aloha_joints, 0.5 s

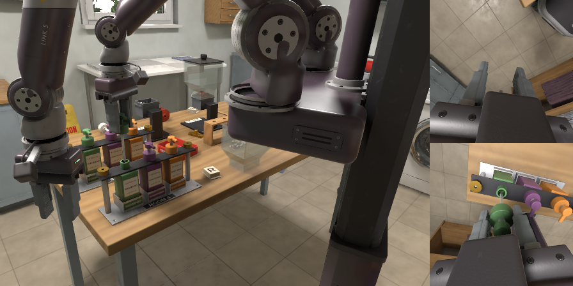R joints -42 49 19 63 0 50 39, 435 155 245, -1 0 -100, 6 -100 0, 35. L joints 35 33 39 90 1 18 -101, 364 399 164, 1 0 -100, -91 -41 -1, 41. Torso joints 883. Base. Camera -103 690 521, 41 -82 -40, -88 -46 3
[0.605, 0.578, 0.679, 1.569, 0.014, 0.307, -1.765, 0.44, -0.739, 0.853, 0.325, 1.103, 0.006, 0.865, 0.677, 0.38, 0.883, 0.000, 0.000, 0.000]

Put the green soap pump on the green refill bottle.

[0.605, 0.578, 0.679, 1.569, 0.014, 0.307, -1.765, 0.44, -0.736, 0.989, 0.354, 1.039, 0.005, 0.761, 0.674, 0.32, 0.883, 0.000, 0.000, 0.000]
